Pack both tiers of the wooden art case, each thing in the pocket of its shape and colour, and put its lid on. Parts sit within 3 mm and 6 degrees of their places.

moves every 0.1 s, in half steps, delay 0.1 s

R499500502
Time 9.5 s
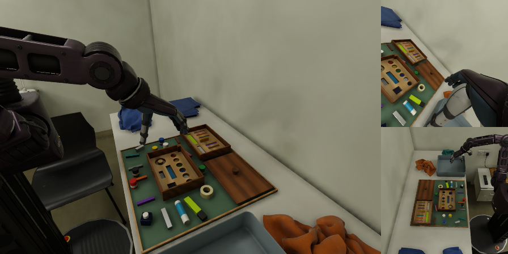C529 R478556345500600500583500555081t513490603i518589604m503590605r489590602l476588586e398502308

R499496502
R499490502e501492498
R499478502e501480498
R499470502e503468499
R498460504e503462499
R498452504e500456500
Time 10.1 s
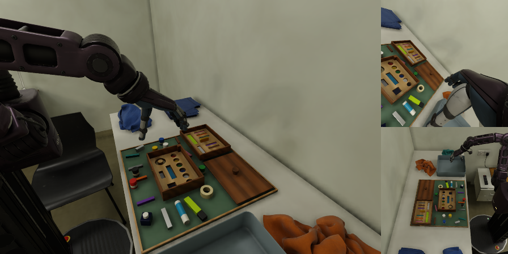C529 R478551344500600500583500555081t513490603i518589604m503590605r489590602l476588586e398496308

R499442502e500454500
R499446502e500454500
R499452502e501456498
R499458502e503458499
R501456503e503458499
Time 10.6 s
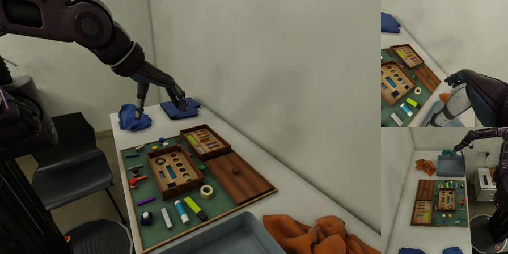C529 R478539344500600500583500555081t513490603i518589604m503590605r489590602l476588586e398486308

R501456503e503458499
R498456504e501458498
R498456504e501458498
R498454504e501458498
R499456502e501458498
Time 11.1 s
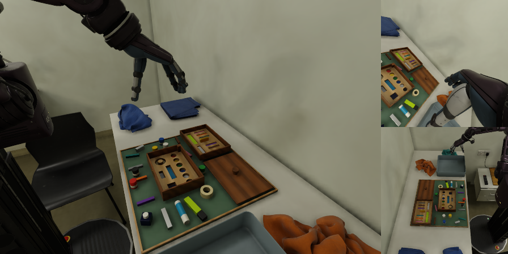C529 R479527345500600500583500555081t513490603i518589604m503590605r489590602l476588586e398473308

R499458502e501458498
R499458502e501458498
R499454502e501456498
R499454502e501456498
R498456504e501456498
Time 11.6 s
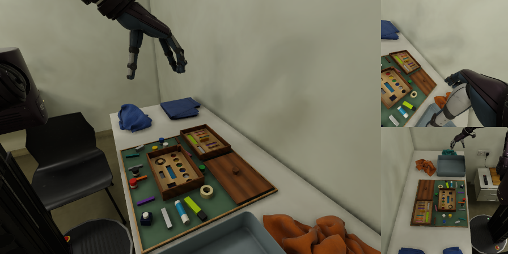C529 R479517344500600500583500555081t513490603i518589604m503590605r489590602l476588586e398464308

R498454504e501456498
R499458502e501458498
R499458502e503458499
R499456502e503456499
R498454504e501456498
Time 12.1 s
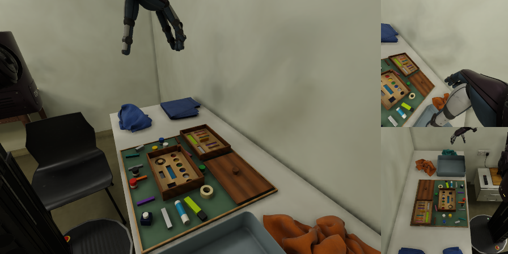C529 R478506344500600500583500555081t513490603i518589604m503590605r489590602l476588586e398453308

R498458504e504458497
R500466504e504460497
R501474503e504466497
R499484502e504480497
R499494502
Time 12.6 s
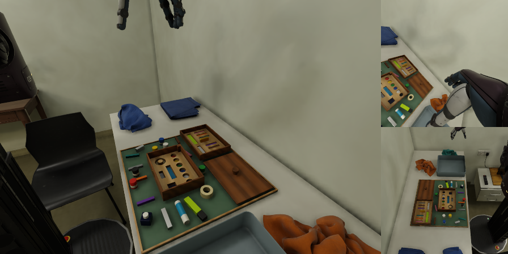C529 R479496345500600500583500555081t513490603i518589604m503590605r489590602l476588586e399441308

hold
hold
hold
hold
B504497509
B512491525
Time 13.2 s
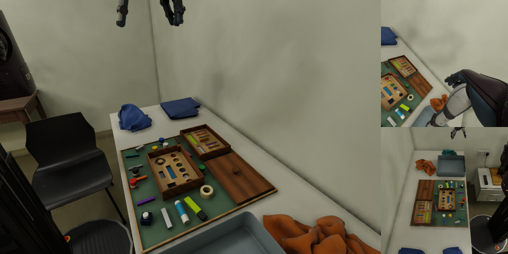C529 R479495345500600500583500556081t513490603i518589604m503590605r489590602l476588586e400441308

B520485544
B526481557
B530479564
B530479563
B526482555
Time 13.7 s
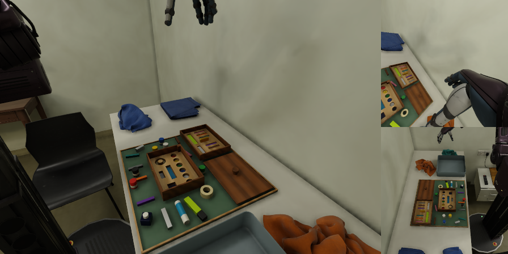C529 R497496369500600500572500569081t513490603i518589604m503590605r489590602l476588586e422441317

B519487540
B510493521
hold
hold
hold
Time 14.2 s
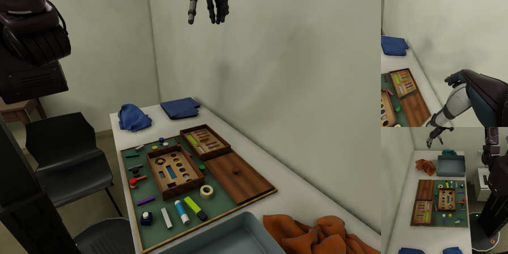C529 R505496384500600500565500576081t513490603i518589604m503590605r489590602l476588586e437441327

hold
hold
hold
hold
hold
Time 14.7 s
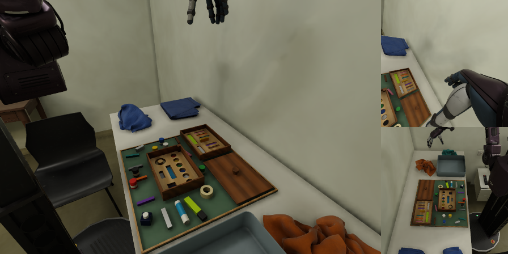C529 R505496384500600500565500576081t513490603i518589604m503590605r489590602l476588586e437441326

hold
Ri499500500m500492500r500497501
Ri497500500m500471494r500480500l501490505
Ri496500500m501453476r501451484l504464503
Ri496500500m502458464r502449462l506447484
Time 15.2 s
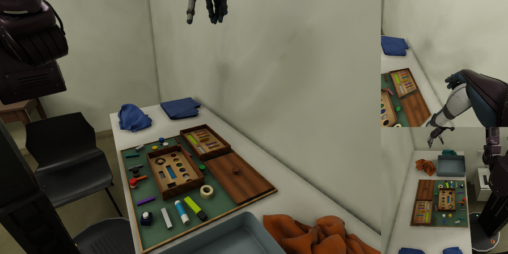C529 R504496383500600500565500576077t513490603i516589604m503570603r489577603l477582589e437441326

Rm502477467r502467457l505458462
Rr501490472l502481463
Rm500498493l500498479
Rm500500496r500500497l500501493
Rm500500497r500501496
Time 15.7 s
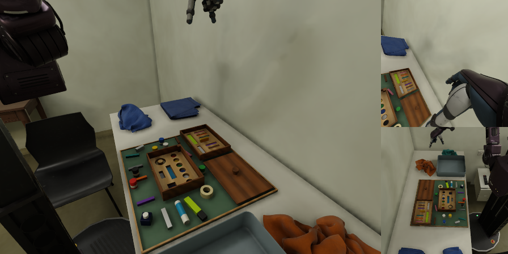C529 R504496383500600500565500576060t513489603i513588604m505536565r491533559l482533552e437441326

R500502504502498501500r500500498
R501508512505496503500r500500498
R501516519510492503500r500500499e521512495
R504526527515490506500e530518495
R507534535519486508500e540526492
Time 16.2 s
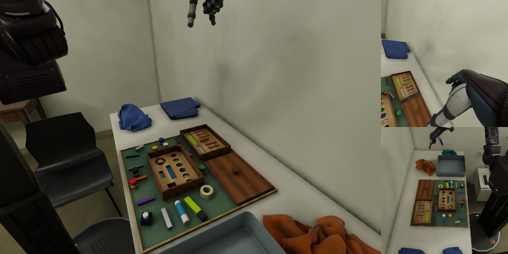C529 R505498386498600505562497578060t513489603i513588604m505537563r491533556l482533550e440443326

R508540540525486509500e549538487
R512546547530486507500e555546486
R513552548534488509500e559556486
R516558547537492508500e565568484
R522566545538498509500e566580482
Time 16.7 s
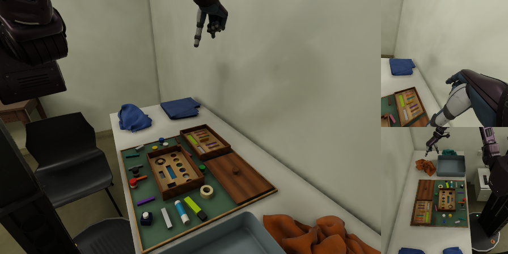C529 R508511398488594531553480582060t513489603i513588604m505537563r491533556l482533550e455455323

R525578543540504510500e566592482
R527592534537512511500e562602485
R526610527532518512500e556616484
R524630519526526516500e547628484
R515648510516530522500e536638487
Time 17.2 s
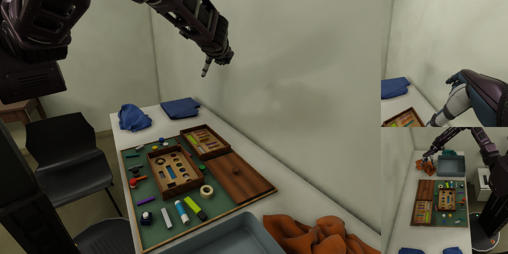C529 R515535407484579559565463567060t513489603i513588604m505537563r491533556l482533550e470481319

R511670497505540530500e521646486
R521678477492558541500
R526678459481572558500
R506676454471570573500e490622506
R470660466463544566500e486614513
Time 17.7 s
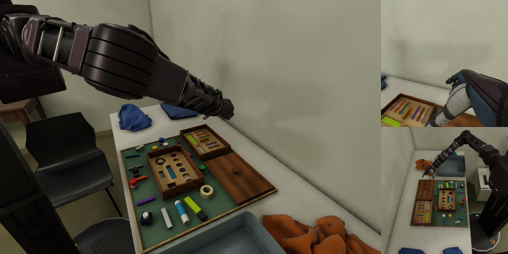C529 R519579401481577561596502526060t513489603i513588604m505537563r491533556l482533550e472515318

R454614480461500536500e485588512
R465556493466462500500e491554513
R480524499473444479500e494534511
R484516501477438475500e496528512
R484514501479436475500e494528511
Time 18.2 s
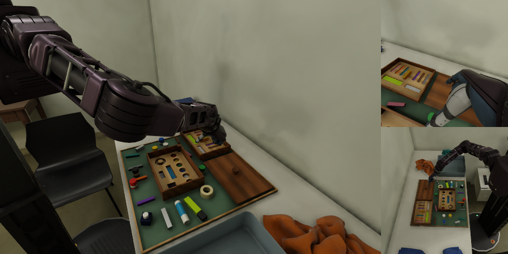C529 R511597397467590530587516546060t513489603i513588604m505537563r491533556l482533550e469530321

R486510502483436476500e494526511
R486510502487438477500e494526511
R486508502491440479500e494524511
R485508503492442480500e494524511
R487504504495444479500e494520508
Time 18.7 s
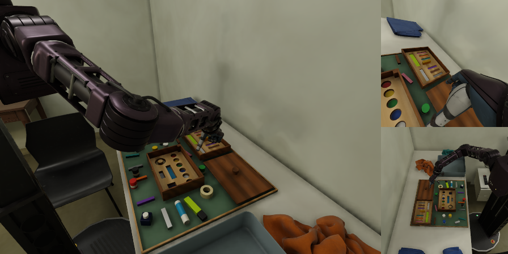C529 R508600396475597506558510581060t513489603i513588604m505537563r491533556l482533550e468536323

R487504504499448481500e494520508
R489502503500452482500e494518508
R488504505501456485500e495518509
R490502506501460485500e495516509
R490500506502464488500e495514509
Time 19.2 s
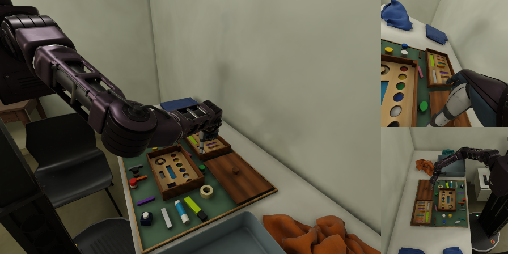C529 R506601397491600498517504599060t513489603i513588604m505537563r491533556l482533550e467541326

R493498505504468488500e496510507
R495500506503474490500e497510505
R495500504502482492500
R496500503503486495500
R496500503502492496500
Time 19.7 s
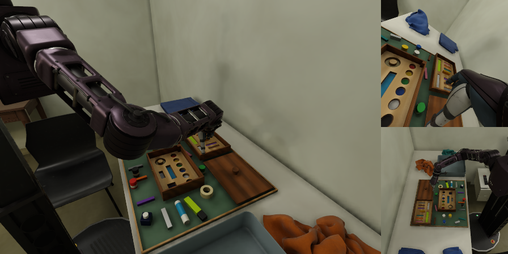C529 R505601398499600499497501600060t513489603i513588604m505537563r491533556l482533550e466543327

hold
hold
R497498501500500500500
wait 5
R497498501
hold
hold
R499512502t500503501i500497501
R499528502t500512501i500488501
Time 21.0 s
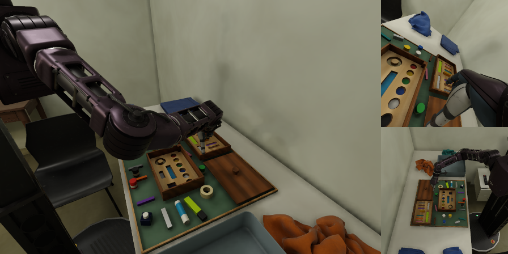C529 R505601398500600500494500600060t513489603i513587604m505537563r491533556l482533550e466544327

R499554502t500511501i500488501
R497574501t500513500i500489500
R497586501t500511500i500491500
R499584502t500505500i500496500
R499566502t501518499i501482498m500500498r500500498l500500498
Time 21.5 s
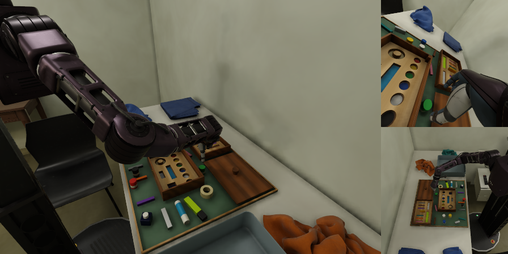C529 R505615398500600500494500600037t513505605i513572606m505537563r491533556l482533550e463551332

R499540502t500506500i500495500m500500499r500500499l500500499
R497520501t501523496i502479496m500500498r500501498l500500498
Rt499494500i499508500m500500501r500501501l500500501
Ri499509500
Rr500500501
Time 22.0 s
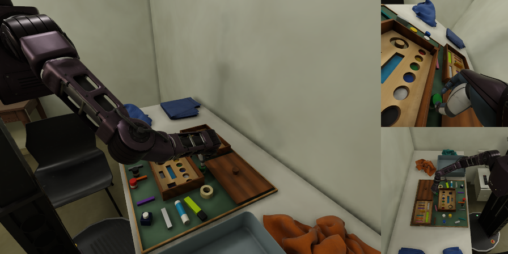C529 R505625398500600500494500600010t513523603i514555604m505537561r491534554l482533549e461556338

hold
R498500499
R498512499
R500526500
R499528502500498500500
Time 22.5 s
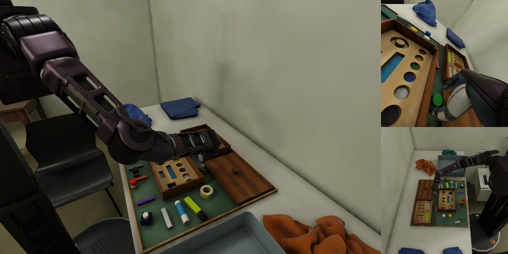C529 R505627398500600500494500600030t512510604i512568605m505537562r492534555l482533550e461557339

R499522502
R497510501
hold
hold
hold
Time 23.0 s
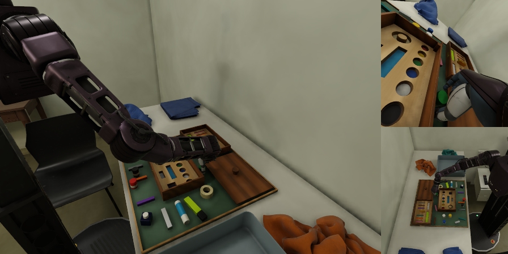C529 R505631398500600500493500600030t512510604i512568605m505537562r492534555l482533550e460558341

R499500502500502500500t500506500i500495500
R499502502
Ri500495500
Rt500504500i500495500
Rt500504500i500495500
Rt500504500i500496500
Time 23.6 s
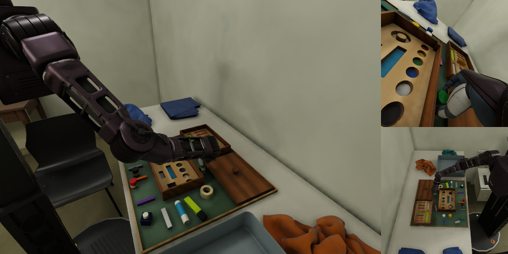C529 R505631398500600500494500600021t512516604i513562605m505537562r491534555l482533550e460559342

Rt500504500i500496500
Rt500504500i500496500
Rt500504500i500496500
Rt500501500i500499500
Rt501506499i501494499m500500499r500500499l501500499
Rt501511497i502489497m500500497r500500497l501500498
Rt501513496i502487496
Rm500500497l501500498
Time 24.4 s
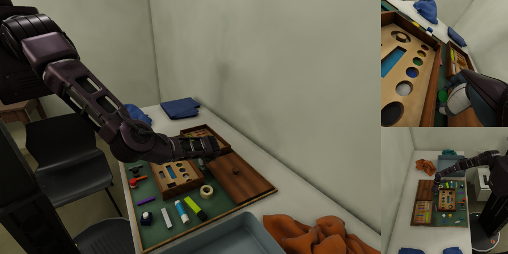C529 R505631398500600500494500600012t513522604i513556605m505537560r492534553l482533548e460559341

R497498501t501514496i501486496m500500497r500500498l500500498
Rr500500498
Rm500500497r500500498l500500498
hold
Rm500500498r500500498l500501498
Rm500500498r500500498
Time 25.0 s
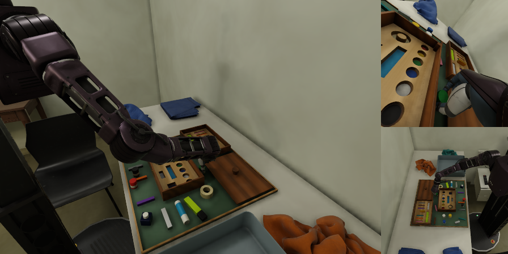C529 R505631398500600500494500600012t513522604i512556605m505537555r492534550l482534545e460559341

R497496501
R497486501m500501498r500501498l500501498
R498470499
R497444501
R496420503
R483406507500502500500
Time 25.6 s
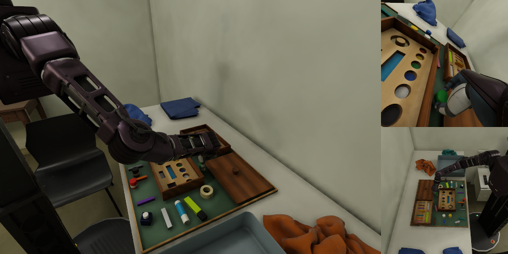C529 R505625398500600500494500600012t513522604i512556605m505538553r492535548l482535543e461556337

R467408512500506500500r500501499
R441432523500510500500
R420462533500512500500
R412510535499512502500
R415548532499512502500
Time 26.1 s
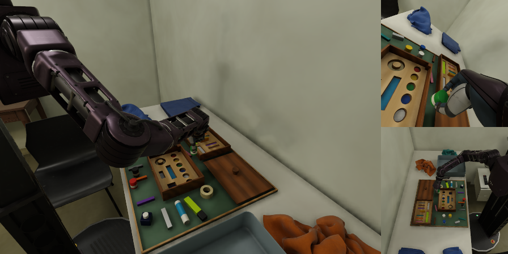C529 R492607403501600499501501600012t513522604i512556605m505538553r492535547l482535543e461548325

R434576527502510501500
R454582519502506501500
R475570509
R490546506
R499522502
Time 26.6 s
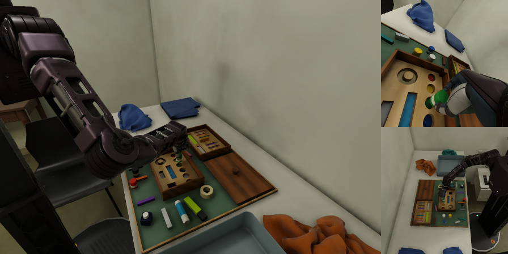C529 R480623407500600500507500600012t513522604i512556605m505538553r492535547l482535543e453558328

hold
hold
hold
R499500502
R499502502
R499506502501502498500
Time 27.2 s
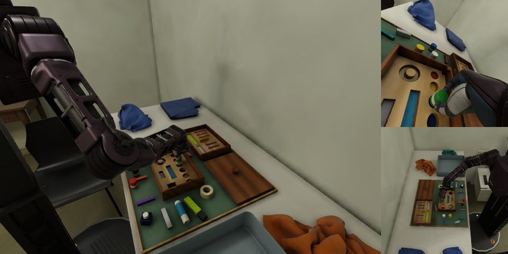C529 R480626407500600500507500600012t513522604i512556605m505538553r492535547l482535543e453559329

R497508501
R497510501
R497512501
R499512502
R499510502
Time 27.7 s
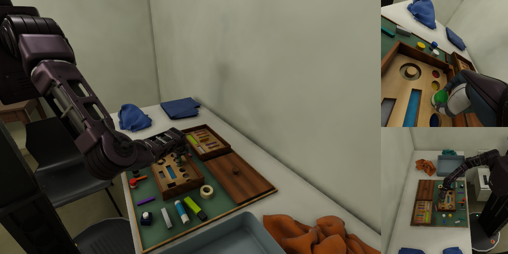C529 R480629407501600500508500600012t513522604i512556605m505538553r492535547l482535543e452560330

R499506502
hold
Rt500514497r499501500
hold
hold
